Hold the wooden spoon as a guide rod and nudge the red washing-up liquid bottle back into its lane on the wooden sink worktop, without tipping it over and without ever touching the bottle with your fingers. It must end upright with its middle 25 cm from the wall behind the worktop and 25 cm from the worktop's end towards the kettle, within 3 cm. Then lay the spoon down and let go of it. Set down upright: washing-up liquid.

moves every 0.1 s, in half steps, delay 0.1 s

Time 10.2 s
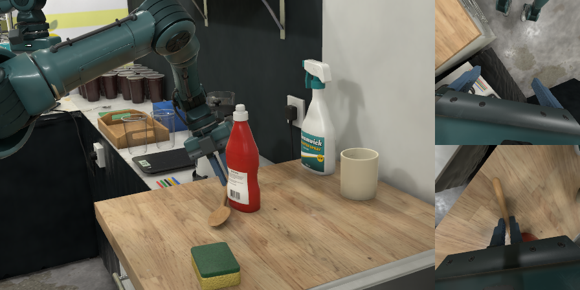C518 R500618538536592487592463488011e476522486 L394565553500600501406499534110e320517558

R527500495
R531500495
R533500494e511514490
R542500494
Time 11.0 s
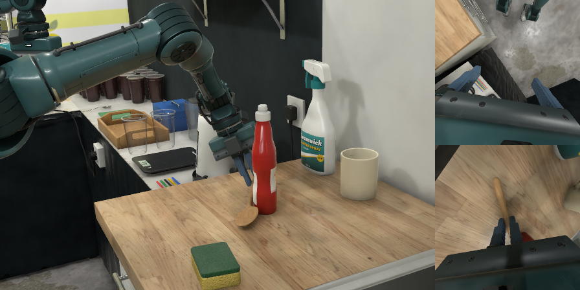C518 R517618535536592487592463488011e479526483 L394565552500600501406499534110e320517558

R548498493e487494523
R537500494e484492529
R528498497e485494524
R515498499499498498500e490496514
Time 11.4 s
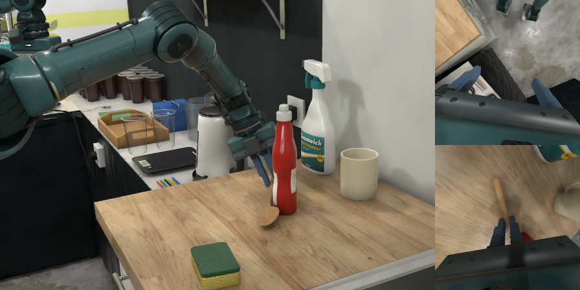C518 R525619534536592487592463488011e477525487 L394565552500600501406499534110e320516558

Re495498507
hold
hold
R489500501500498504500
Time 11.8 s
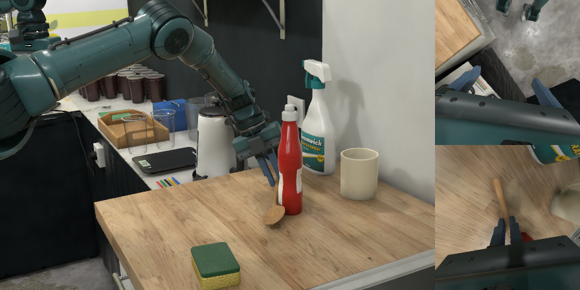C518 R527618534537592487592462488011e475525489 L394565553500600501406499534110e320517558

R479500502500498509500
R472500503499500512500e510504486
R472500503500500513500e512506485
R472502503500500513500e509504486
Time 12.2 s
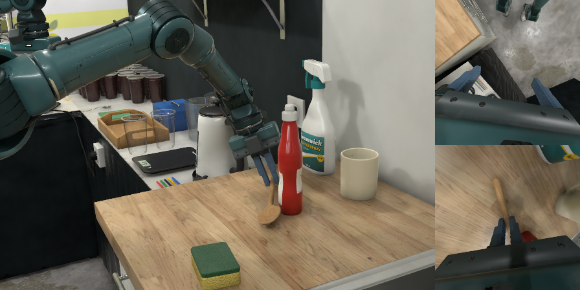C518 R523618534532594487594467489011e476524487 L394565553500600501406499534110e320517558

R471502504499498512500
R472502503499498512500
R474504502501498511500
R480510501500500509500
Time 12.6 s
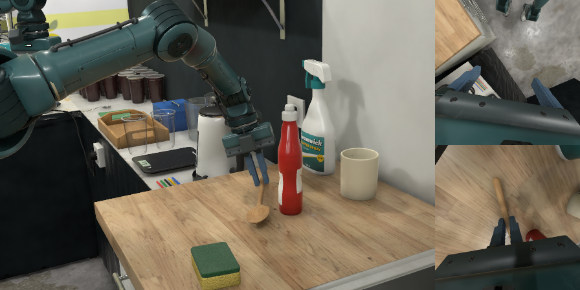C518 R518619535524596487596475490011e477525485 L394565553500600501406499534110e320517558

R488512502
R494510501499500503500
hold
hold
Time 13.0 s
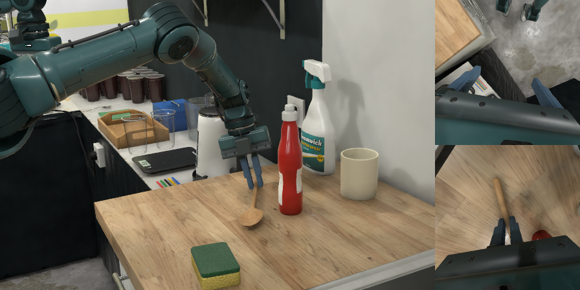C518 R515621535520597487597479490011e478526486 L394565553500600501406499534110e320517558

R500500500500500500519
hold
R500498500
hold
